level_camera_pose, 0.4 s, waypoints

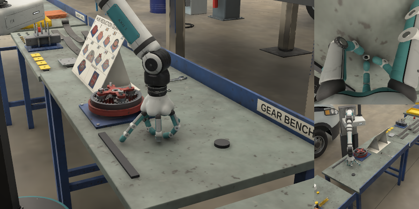R -7 582 1189, 0 100 0, 61 0 -79, 31, tips 0 -24 132, 113 -36 129, 14 19 132, -14 19 132, -113 -37 129. Base. Camera 584, -1 37 93, 100 2 0
R498645547500600500561500421031t500500500i500500500m500500500r500500500l500500500 B500500500

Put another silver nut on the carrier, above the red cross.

R498646547500600500561500421028t500503501i501500499m498498501r502498501
